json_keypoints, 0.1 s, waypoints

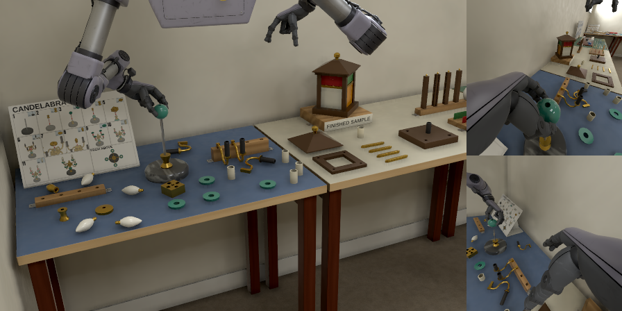R 395 -256 439, -21 25 -95, 66 75 5, 96, tips 15 -12 123, 26 105 124, 5 106 125, -11 40 66, -27 38 60. L 281 188 246, -25 -52 -82, -91 42 1, 44, tips 14 -16 124, 23 -75 125, 5 -75 125, -12 -42 56, -28 -40 51. Base. Camera -1501 -37 831, 92 -1 -40, -3 -100 -5
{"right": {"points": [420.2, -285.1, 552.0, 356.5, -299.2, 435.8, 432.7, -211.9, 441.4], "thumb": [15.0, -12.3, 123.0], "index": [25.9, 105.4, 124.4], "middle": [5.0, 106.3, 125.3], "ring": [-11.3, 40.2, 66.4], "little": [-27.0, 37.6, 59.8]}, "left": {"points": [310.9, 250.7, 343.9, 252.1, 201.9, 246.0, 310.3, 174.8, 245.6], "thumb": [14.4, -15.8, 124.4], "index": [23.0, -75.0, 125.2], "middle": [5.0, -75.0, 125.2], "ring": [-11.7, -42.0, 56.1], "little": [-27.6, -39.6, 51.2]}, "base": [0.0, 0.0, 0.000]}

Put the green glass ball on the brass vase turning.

{"right": {"points": [420.4, -285.1, 552.6, 356.4, -298.8, 436.5, 433.5, -212.2, 441.7], "thumb": [15.0, -12.0, 123.1], "ring": [-11.2, 40.2, 66.3], "little": [-26.6, 37.6, 60.6]}, "left": {"points": [311.2, 250.5, 322.9, 258.7, 198.9, 224.9, 303.7, 177.8, 224.5], "thumb": [18.4, -42.8, 118.4], "index": [22.1, -61.7, 122.4], "middle": [5.0, -61.5, 121.3], "ring": [-11.7, -43.0, 56.0], "little": [-27.4, -39.6, 51.1]}, "base": [-0.3, 0.1, 0.000]}
